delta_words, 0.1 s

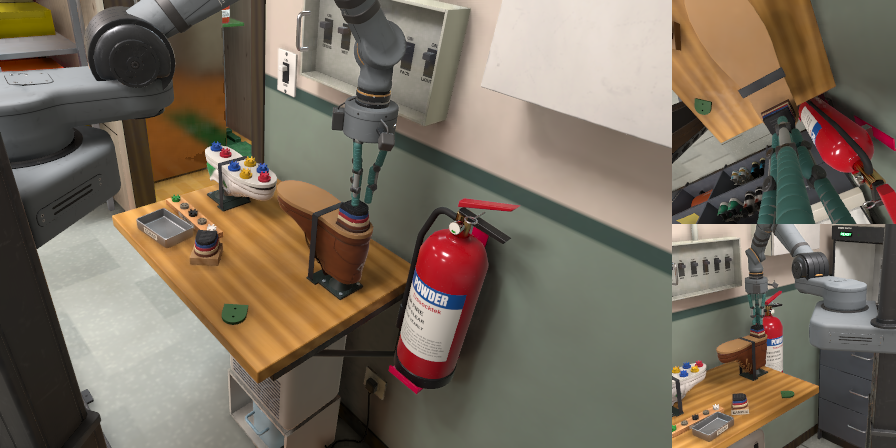R 94 477 858, 0 100 0, 51 0 86, 20. Base. Camera 729, 5 54 84, 100 -9 0

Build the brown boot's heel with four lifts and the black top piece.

R left 2 up 8 near 1 tipaway 1 tipright 1 B500500500
